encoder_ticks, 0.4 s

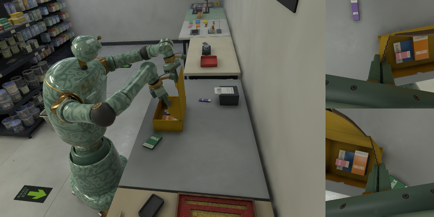R joints 124 34 -88 100 -122 101 15, 594 -117 195, 37 12 -92, 36 -93 2, 2. L joints 109 31 -68 89 -142 126 -16, 616 150 183, 23 -9 -97, -46 -89 -3, 2. Torso joints 175. Base. Camera 725 -1025 805, -14 81 -57, 99 11 -9
3459,2439,1050,3190,658,3201,2213,2,3287,2400,1272,3057,431,3486,1863,2,175,0,0,2048

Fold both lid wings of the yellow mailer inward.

3475,2373,1034,3189,591,3269,2437,0,3316,2375,1224,3081,419,3486,2110,0,175,0,0,2048
